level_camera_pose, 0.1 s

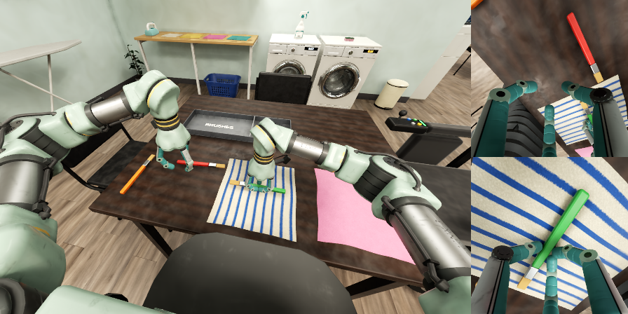R 86 516 373, 0 100 0, -20 0 -98, 15, tips 0 -22 145, 7 9 141, -8 9 142. L -178 405 386, 0 100 0, 20 0 98, 46, tips 0 31 147, 27 -16 146, -26 -15 146. Base. Camera 535, 0 70 72, 100 0 0
R521629343500600500480500402015t500500500i500500500m500500500 L456601347500600500520500598046t500500500i500500500m500500500 B500500500

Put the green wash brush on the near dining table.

R521629343500600500480500402017t500501500i503501501m498501501 Li501500500m500499500
